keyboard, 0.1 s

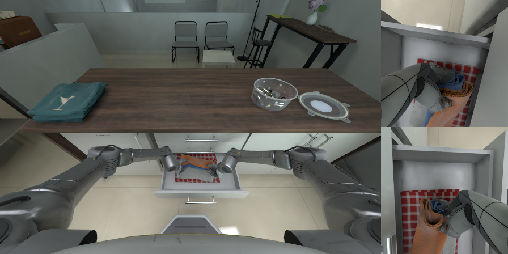R 135 867 376, -65 59 48, 47 81 -35, 5, tips 16 36 135, 27 57 137, 6 57 138, -11 51 131. L -41 880 420, 60 50 62, 35 -87 36, 9, tips 15 -31 135, 26 -55 136, 7 -57 138, -11 -53 132. Base. Head 0 49. Camera 1379, 0 75 66, 100 0 0

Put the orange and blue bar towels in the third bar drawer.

R> f3 s3 x5 L> f2 s2 x8
